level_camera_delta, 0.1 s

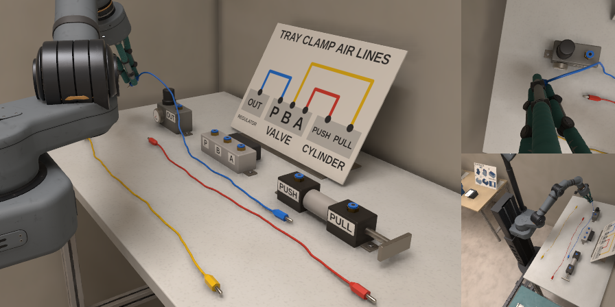R -258 348 1324, 20 89 42, 98 -17 -12, 16. Camera 1334, 0 39 92, 100 0 0

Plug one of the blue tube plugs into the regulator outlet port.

R514495482497488485484
